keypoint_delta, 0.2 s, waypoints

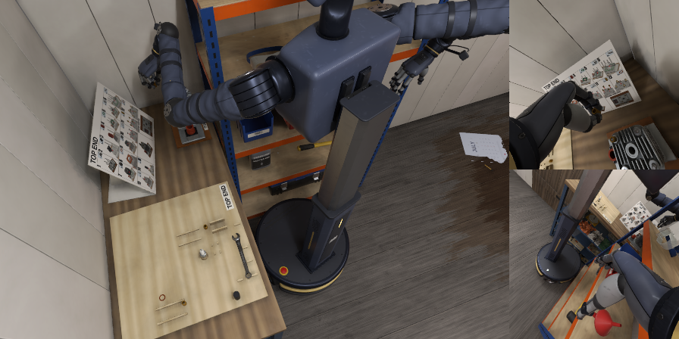R 570 893 963, 0 100 0, -88 0 -47, 96, tips 15 -12 123, 21 106 124, 4 106 125, -13 107 122, -28 104 102. L -425 855 982, 1 100 -1, 91 0 40, 2, tips 16 -38 124, 24 -55 126, 5 -55 125, -10 -43 56, -22 -42 51. Base. Camera 1135, -3 83 55, 100 4 0

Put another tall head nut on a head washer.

R500501500499500500499499499t500500500i500500500m500500500r500500500 L529551552493501503503501502t501487495i498509496m500508496r500500500l500500500 B500500500
